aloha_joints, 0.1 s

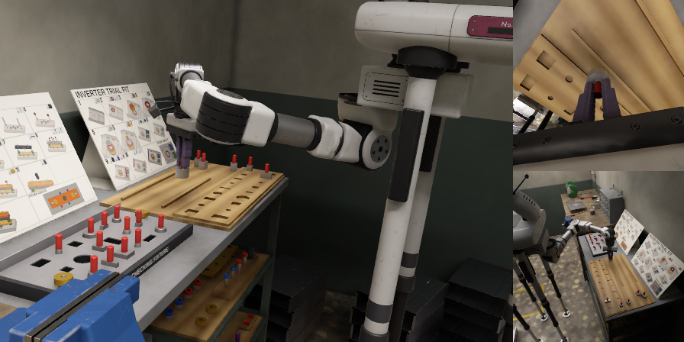R joints -63 99 80 112 79 95 61, 690 45 976, 1 -1 -100, 93 -36 1, 11. Torso joints 617. Camera -30 1107 1294, 42 -87 -25, -89 -45 9
[-1.095, 1.719, 1.400, 1.954, 1.372, 1.661, 1.057, 0.10, 0.617]

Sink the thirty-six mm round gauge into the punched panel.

[-1.217, 1.708, 1.391, 1.956, 1.376, 1.684, 1.175, 0.00, 0.617]
